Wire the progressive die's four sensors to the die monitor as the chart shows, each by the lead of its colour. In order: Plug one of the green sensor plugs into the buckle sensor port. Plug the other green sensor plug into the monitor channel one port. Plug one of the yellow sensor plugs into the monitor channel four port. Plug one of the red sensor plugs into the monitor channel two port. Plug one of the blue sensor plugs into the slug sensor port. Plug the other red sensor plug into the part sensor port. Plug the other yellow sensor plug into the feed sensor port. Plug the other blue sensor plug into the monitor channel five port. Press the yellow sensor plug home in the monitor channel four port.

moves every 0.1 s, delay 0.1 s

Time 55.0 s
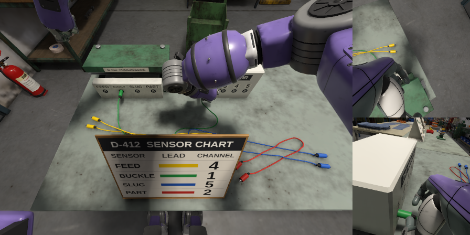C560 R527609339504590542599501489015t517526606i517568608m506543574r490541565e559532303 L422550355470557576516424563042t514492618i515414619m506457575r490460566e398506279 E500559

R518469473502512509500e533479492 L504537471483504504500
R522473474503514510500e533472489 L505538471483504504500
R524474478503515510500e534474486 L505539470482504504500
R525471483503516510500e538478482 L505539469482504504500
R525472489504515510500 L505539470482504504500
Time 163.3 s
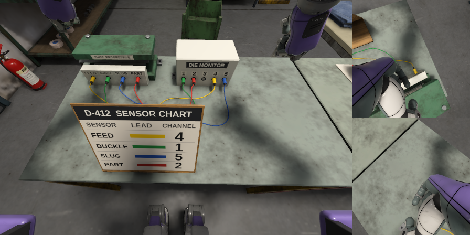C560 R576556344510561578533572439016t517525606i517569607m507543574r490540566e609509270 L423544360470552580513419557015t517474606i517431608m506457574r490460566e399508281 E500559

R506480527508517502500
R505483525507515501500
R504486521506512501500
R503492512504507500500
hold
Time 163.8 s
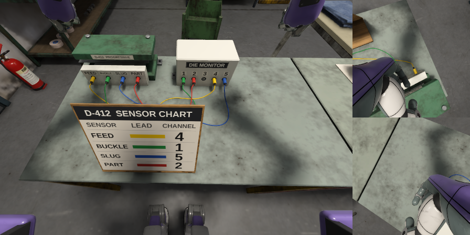C560 R580545357530552580513581442016t517525606i517569607m507543574r490540566e602506277 L423545360470552580513419557015t517474606i517431608m506457574r490460566e399508281 E500559

hold
hold
R497504500497497500500t500503500i500497500
R493509499494493499500t500502499i500498499
R490513498492490498500t500508497i501493497m500500498r500500498
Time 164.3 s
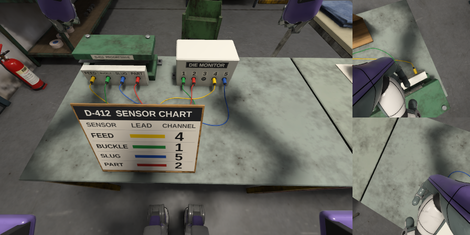C560 R579545358531552580513580442015t517525606i517568607m507543574r490540566e601505278 L423545360470552580513419557015t517474606i517431608m506457574r490460566e399508281 E500559

R488516497491488497500t500501500i500499500m499500500r500501500
R487517496490487496500t501505499i501495499m500500499r500500499
R486518496489486496500t500498502i499502502m500500501r500500501
R485519497489486495500t500501500i500497500
R486518498489486495500t500498501i500502501
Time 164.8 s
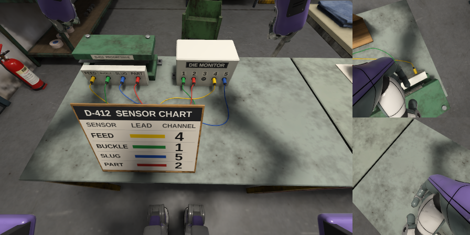C560 R572554356516565574532568434007t518531605i518563606m506543573r490540565e599507281 L423545360470552580513419557015t517474606i517431608m506457574r490460566e399508281 E500559

R485519497489486494500e488500510
R486519497490486494500i500502501
R485518497491486493500
R485519497491486493500
R485519498491486492500
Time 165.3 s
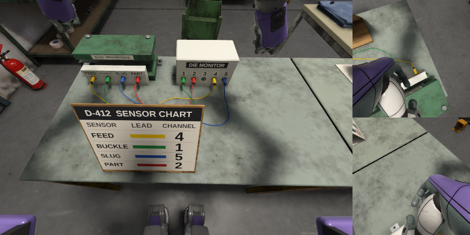C560 R563566354506578562559548435010t518529606i518565608m506543574r490540566e591509288 L423545360470552580513419557015t517474606i517431608m506457574r490460566e399508281 E500559

R485518498491486492500
R484519497492486491500
R485519497493487491500
R484519497493486491500
R484519497493486490500
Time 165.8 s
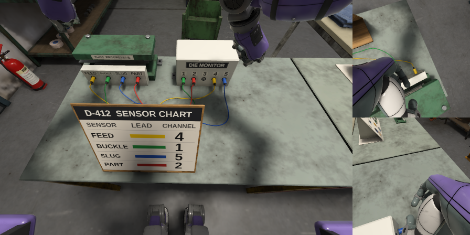C560 R556576353504585552579529446010t518529606i518565608m506543574r490540566e584512293 L423545360470552580513419557015t517474606i517431608m506457574r490460566e399508281 E500559

R484520497494486490500
R484519497495487490500
R484519497495486489500
R484519497495486489500
R483521496496486489500
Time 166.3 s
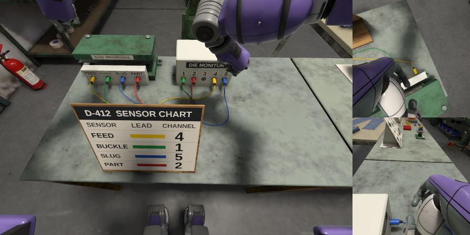C560 R547587351509590543594507466010t518529606i518565608m506543574r490540566e573515299 L423545360470552580513419557015t517474606i517431608m506457574r490460566e399508281 E500559

R484520497497487489500
R488523499498487489500
R492524503498489490500
R497524506499491493500
R501520508500493495500
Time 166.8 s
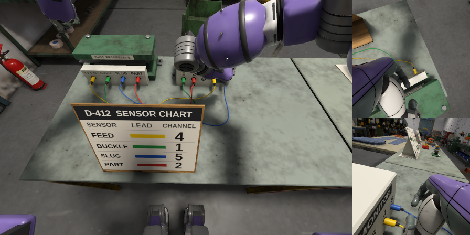C560 R540599350517590541598486490010t518529606i518565608m506543574r490540566e561522303 L423545360470552580513419557015t517474606i517431608m506457574r490460566e399508281 E500559

R504516508500496496500e497514501
R503512506500497497500e499515501
R501507503
hold
hold
